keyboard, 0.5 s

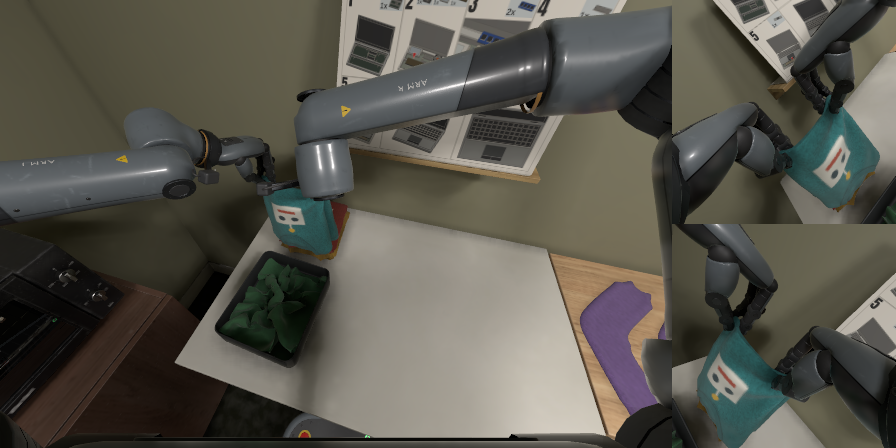R -51 365 425, -6 96 26, -8 -27 96, 2, tips 20 35 124, 24 54 126, 6 52 125, -13 48 121. L -156 359 451, 20 96 19, -61 27 -75, 2, tips 12 -35 124, 24 -52 125, 6 -54 127, -13 -48 122. Base. Head 0 49. Camera 641, 0 75 66, 100 0 0

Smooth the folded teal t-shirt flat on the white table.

R> a3 f5 s5 k1 x2 L> a3 f4 s6 k1 x2
